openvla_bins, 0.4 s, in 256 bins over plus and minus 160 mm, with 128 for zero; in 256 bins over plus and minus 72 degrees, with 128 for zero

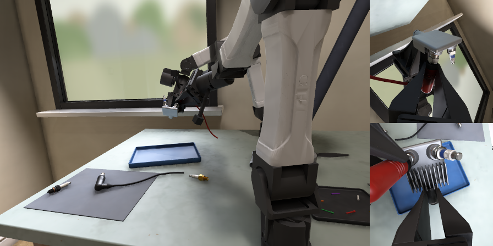R -50 -37 722, -25 88 -41, -97 -25 7, 16. L -17 -74 673, -64 13 76, -68 -55 -48, 18. Camera 263, -5 -97 -22

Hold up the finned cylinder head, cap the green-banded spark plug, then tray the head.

131 130 130 128 132 128 20 129 129 131 134 119 131 29
